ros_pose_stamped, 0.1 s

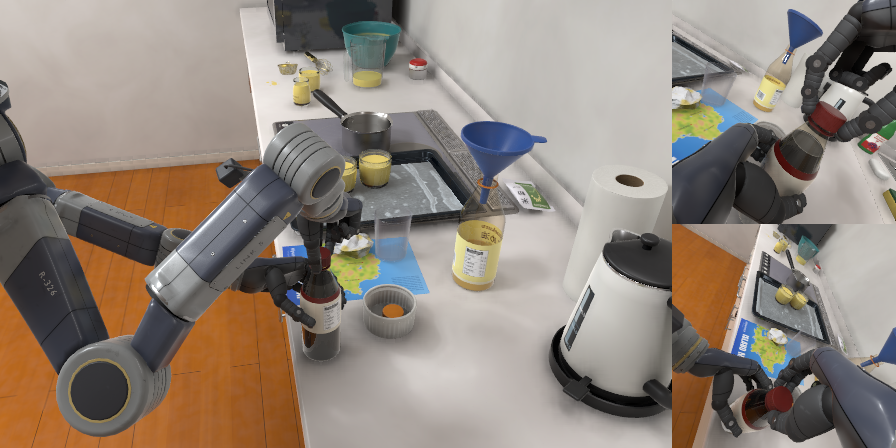R 383 -465 188, 0 0 -100, 93 37 0, 26, tips 15 27 125, 24 67 126, 7 68 126, -10 40 66, -21 39 59. L 381 -468 85, -14 -90 -41, -99 16 -3, 49, tips 20 -17 124, 22 -81 126, 6 -82 126, -12 -83 121, -28 -76 109. Camera -144 -864 678, 68 48 -55, 57 -82 -1
right_pose: {position: {x: 0.3832, y: -0.4646, z: 0.1880}, orientation: {x: -0.560, y: -0.829, z: -0.001, w: 0.003}}
right_gripper: {position: 0.0256}
right_thumb: {thumb_x: 0.0149, thumb_y: 0.0268, thumb_z: 0.1251}
right_index: {index_x: 0.0244, index_y: 0.0669, index_z: 0.1259}
right_middle: {middle_x: 0.0069, middle_y: 0.0678, middle_z: 0.1256}
right_ring: {ring_x: -0.0099, ring_y: 0.0404, ring_z: 0.0661}
right_little: {little_x: -0.0210, little_y: 0.0392, little_z: 0.0595}
left_pose: {position: {x: 0.3805, y: -0.4679, z: 0.0854}, orientation: {x: 0.536, y: -0.645, z: 0.361, w: 0.407}}
left_gripper: {position: 0.0490}
left_thumb: {thumb_x: 0.0198, thumb_y: -0.0173, thumb_z: 0.1237}
left_index: {index_x: 0.0225, index_y: -0.0805, index_z: 0.1255}
left_middle: {middle_x: 0.0055, middle_y: -0.0821, middle_z: 0.1256}
left_ring: {ring_x: -0.0116, ring_y: -0.0833, ring_z: 0.1211}
left_little: {little_x: -0.0278, little_y: -0.0759, little_z: 0.1089}

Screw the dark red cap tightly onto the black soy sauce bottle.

right_pose: {position: {x: 0.3835, y: -0.4659, z: 0.1867}, orientation: {x: -0.560, y: -0.828, z: -0.001, w: 0.003}}
right_gripper: {position: 0.0079}
right_thumb: {thumb_x: 0.0199, thumb_y: 0.0650, thumb_z: 0.1060}
right_index: {index_x: 0.0217, index_y: 0.0501, index_z: 0.1188}
right_middle: {middle_x: 0.0058, middle_y: 0.0490, middle_z: 0.1167}
right_ring: {ring_x: -0.0099, ring_y: 0.0404, ring_z: 0.0632}
right_little: {little_x: -0.0210, little_y: 0.0392, little_z: 0.0569}
left_pose: {position: {x: 0.3820, y: -0.4648, z: 0.0704}, orientation: {x: 0.548, y: -0.641, z: 0.350, w: 0.408}}
left_gripper: {position: 0.0345}
left_thumb: {thumb_x: 0.0204, thumb_y: -0.0604, thumb_z: 0.1077}
left_index: {index_x: 0.0200, index_y: -0.0525, index_z: 0.1193}
left_middle: {middle_x: 0.0046, middle_y: -0.0658, middle_z: 0.1221}
left_ring: {ring_x: -0.0118, ring_y: -0.0772, ring_z: 0.1208}
left_little: {little_x: -0.0279, little_y: -0.0748, little_z: 0.1090}
